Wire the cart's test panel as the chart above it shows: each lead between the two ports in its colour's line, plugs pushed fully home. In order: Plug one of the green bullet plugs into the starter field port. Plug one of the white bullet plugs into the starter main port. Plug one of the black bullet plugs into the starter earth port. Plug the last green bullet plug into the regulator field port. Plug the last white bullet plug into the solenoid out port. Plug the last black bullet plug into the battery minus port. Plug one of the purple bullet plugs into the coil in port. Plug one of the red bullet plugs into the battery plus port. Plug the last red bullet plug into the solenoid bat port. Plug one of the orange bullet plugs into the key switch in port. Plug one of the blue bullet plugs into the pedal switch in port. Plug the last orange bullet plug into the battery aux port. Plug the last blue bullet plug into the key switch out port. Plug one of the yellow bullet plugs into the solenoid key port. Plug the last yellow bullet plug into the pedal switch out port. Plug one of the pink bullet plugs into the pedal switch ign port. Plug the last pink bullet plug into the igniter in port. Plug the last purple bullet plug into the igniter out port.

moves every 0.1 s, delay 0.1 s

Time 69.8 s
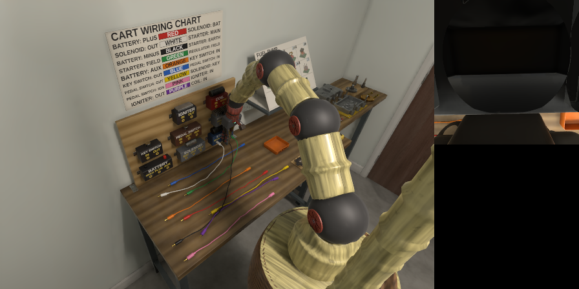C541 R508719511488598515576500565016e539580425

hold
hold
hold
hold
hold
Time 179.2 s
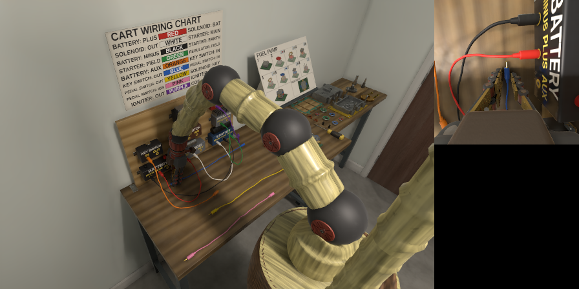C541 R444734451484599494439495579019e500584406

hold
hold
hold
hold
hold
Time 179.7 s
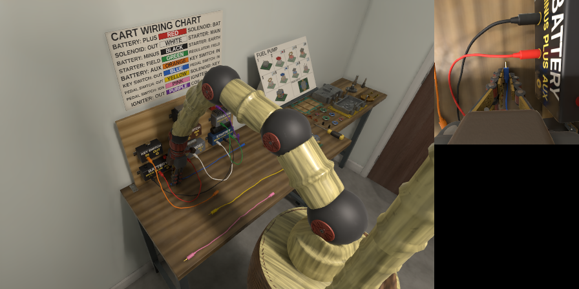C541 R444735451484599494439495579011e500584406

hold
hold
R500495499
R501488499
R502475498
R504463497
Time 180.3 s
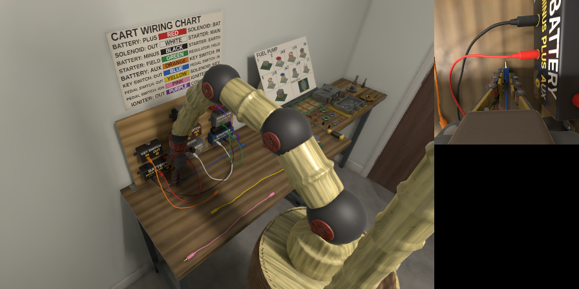C541 R444730451484598494439494579011e501579404

R506454495
R508450493
R507448492
R506447491499501499500
R503447489499502499500
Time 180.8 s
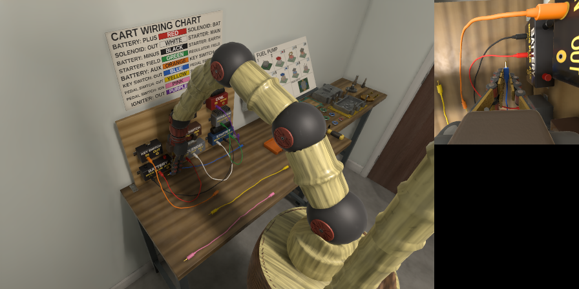C541 R447707448483598495439494579011e509560396

R501448487498502500500
R499449485498502500500
R498449484499503499500
R498448484499504499500
R498448485498505500500
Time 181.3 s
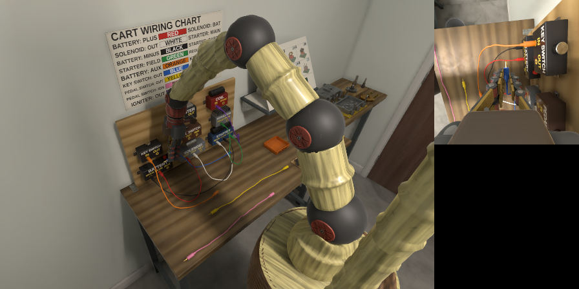C541 R447680440483598494444495582011e517544383

R499449487498505500500
R499450489499506500500
R499453491499508500500
R499455493499509500500
R499455495498509499500
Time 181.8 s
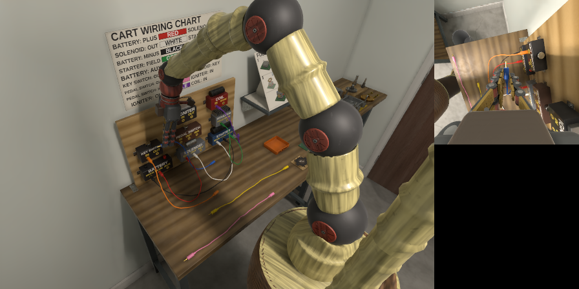C541 R446651434482598495456496590011e525533372

R500455496498510499500
R500455496499511500500
R500456496499511500500
R500455497499512501500
R500455497499512500500
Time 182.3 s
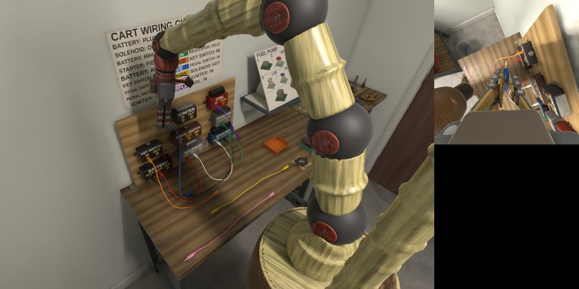C541 R445630432482598496472499596011e531527365

R500455497499511500500
R500456497499511500500
R501460497499511501500
R501466498500509500500
R501475498500506500500
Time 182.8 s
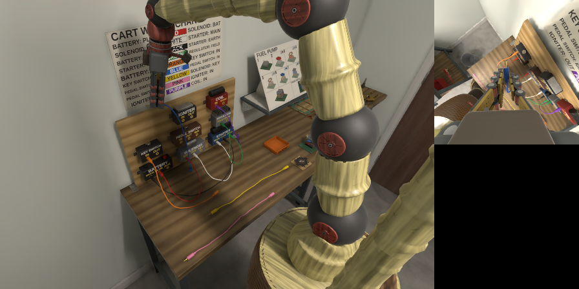C541 R445606430481598499495500600011e535523360

R501484499500504500500
hold
R501497500
hold
R502498499
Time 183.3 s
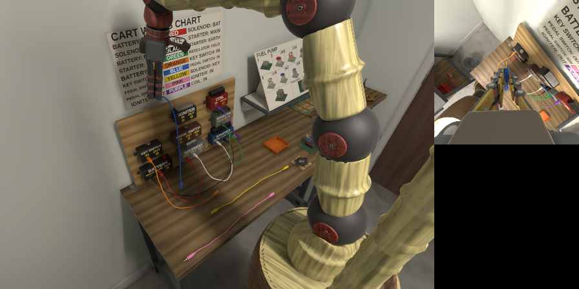C541 R444603430481598500498500600011e535523359

hold
hold
R503499500
R503499500
hold
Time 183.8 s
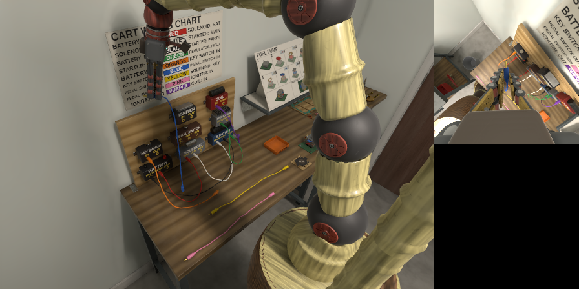C541 R445603430481598500498500600011e536523359

hold
hold
hold
hold
hold
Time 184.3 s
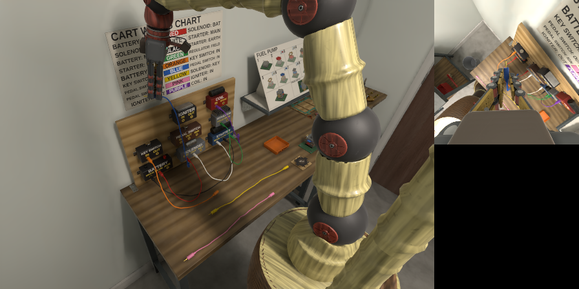C541 R445603430481598500498500600011e536523359

hold
hold
hold
hold
hold
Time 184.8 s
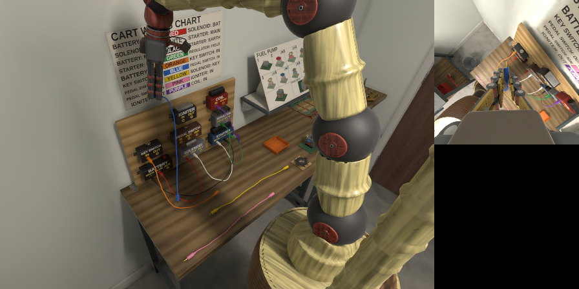C541 R445603430481598500498500600011e536523359

hold
hold
R507498501500501500500
R513499503500503500500
R523499507500506500500
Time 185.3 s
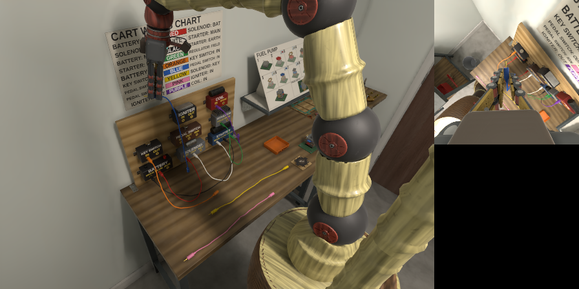C541 R446603430481598500499500600011e537522358

R532499511500508500500
R542498514500511500500
R549499516500513500500
R552499517500514500500
R552500517500514499500
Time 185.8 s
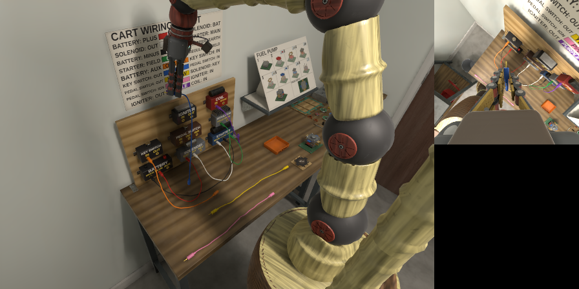C541 R466603437480598504518500598011e548519354

R551500518500514499500
R550501518500513499500
R550501520500512499500
R550501522500510499500
R548501525501508499500
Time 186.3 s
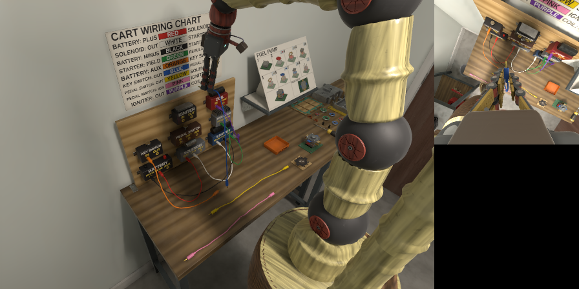C541 R495604450482598508543501590011e555518352

R547503526501507499500
R546504528500506499500
R545504530500504499500
R544504531501503498500
R543505530501503498500
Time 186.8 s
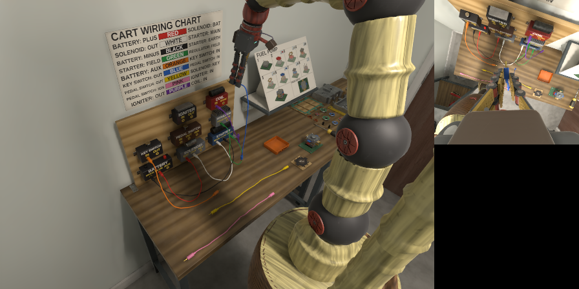C541 R520607466483598509551501586011e558519359

R541506528501503499500
R538508526500503499500
R534510523500503499500
R529511521
R526514519501502499500
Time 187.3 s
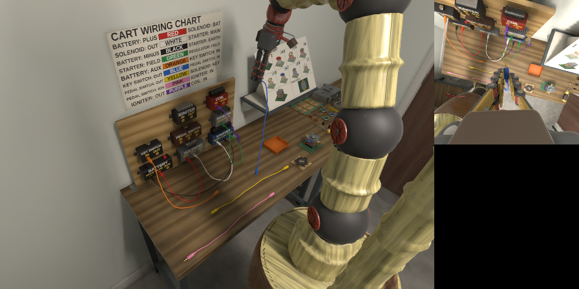C541 R539612481484598510555501583011e562523371

R525515519501503499500
R523518518501503500500
R517519514501503500500
R497517500
R474513485500502499500
